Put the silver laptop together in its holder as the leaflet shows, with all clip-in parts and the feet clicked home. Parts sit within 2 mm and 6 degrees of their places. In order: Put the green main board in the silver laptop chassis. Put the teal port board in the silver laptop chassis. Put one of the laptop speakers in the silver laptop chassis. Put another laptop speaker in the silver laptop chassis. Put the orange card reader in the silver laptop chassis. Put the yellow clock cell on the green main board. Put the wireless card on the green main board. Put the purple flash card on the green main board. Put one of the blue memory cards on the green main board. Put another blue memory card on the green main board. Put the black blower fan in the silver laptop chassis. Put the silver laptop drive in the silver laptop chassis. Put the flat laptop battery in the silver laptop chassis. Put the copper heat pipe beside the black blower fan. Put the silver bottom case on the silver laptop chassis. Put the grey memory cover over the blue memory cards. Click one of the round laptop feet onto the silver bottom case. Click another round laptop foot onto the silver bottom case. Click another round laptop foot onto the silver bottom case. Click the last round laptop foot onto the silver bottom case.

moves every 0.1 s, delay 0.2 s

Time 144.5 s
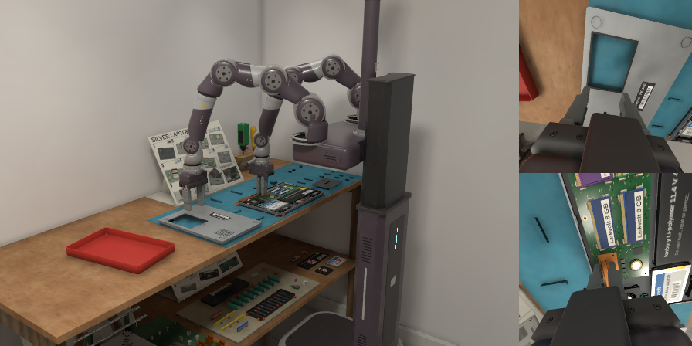C517 R501691796500600500578500438014e531571794 L442677716500600500561500579056e471556715

R524465513499500500504 L503524499
R539475520499499499500 L503523500
R550487526500498499500 L502522500
R556496528 L502517500
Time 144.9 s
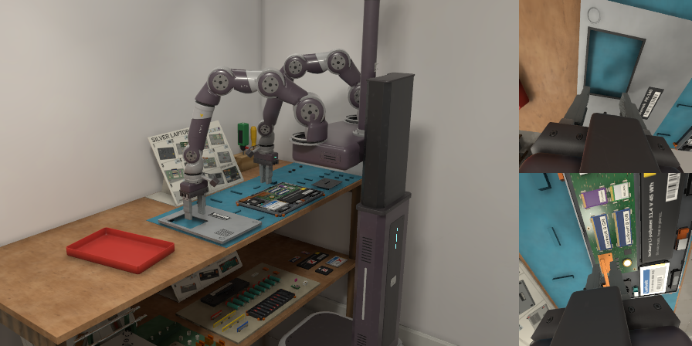C517 R507678800499600500578501438018e536560796 L442687715500600500562500579056e469563715

R556499529500499499500 L502512500
R557500529500499499500
R556500528500498500500e530496526 L501501500e499502500
R557499528 Le501501500
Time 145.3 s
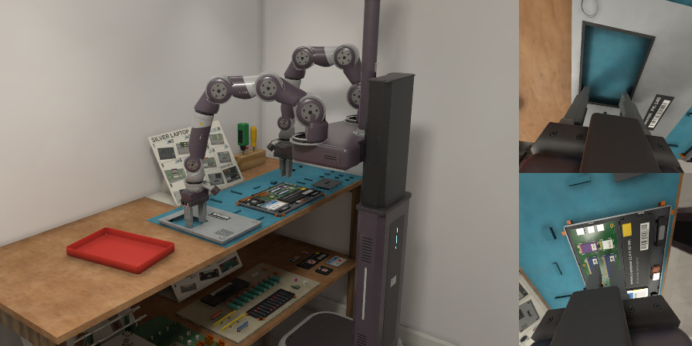C517 R529677812500600500580500440018e545552805 L443694715500600500562500579056e467570715

R557499529500498500500
R557500529
R555501528
R549500526500499499500
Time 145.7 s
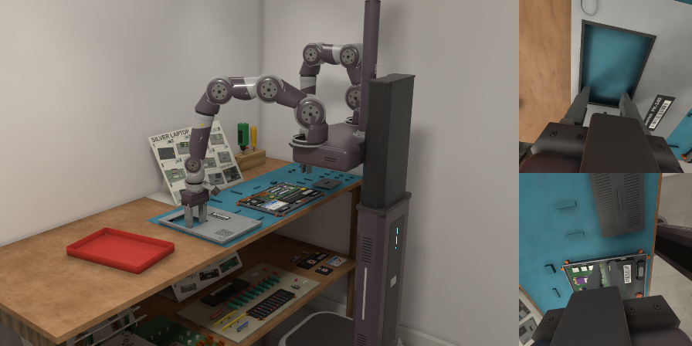C517 R552677824499600501581501442018e557550817 L443694715500600500561500579056e467570715

R543498523
R531498516500499499500
R519498512
R508499507
